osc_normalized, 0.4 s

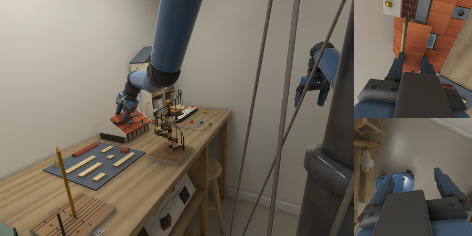R 462 -333 1002, 16 -5 -99, -1 -100 5, 94. L 627 529 952, 32 46 -83, -42 -72 -56, 41. Base. Camera -343 295 1235, 95 -5 -31, -6 -100 -4

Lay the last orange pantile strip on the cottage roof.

[0.000, 0.000, 0.000, 0.000, 0.000, 0.000, -1.00, 0.049, 0.022, -0.080, 0.001, 0.000, 0.014, 0.34, 0.000, 0.000, 0.000]
